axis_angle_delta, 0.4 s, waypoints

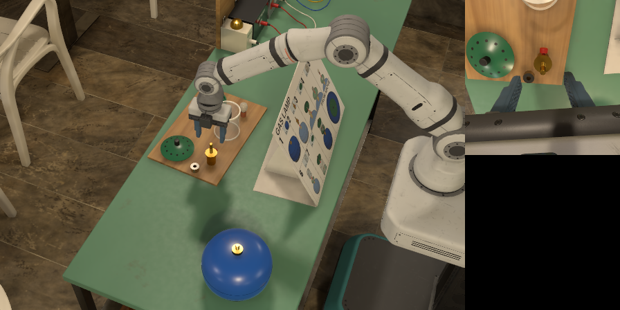R 695 118 130, 0 -1 -100, -100 -8 0, 60. Base. Camera 227 1174 1414, 23 -60 -76, -93 -37 1

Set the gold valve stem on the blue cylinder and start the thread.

position: -0.1 0.0 -7.0; rotation: -0.05 -0.81 0.58 0.1
base: 0.0 0.0 0.0
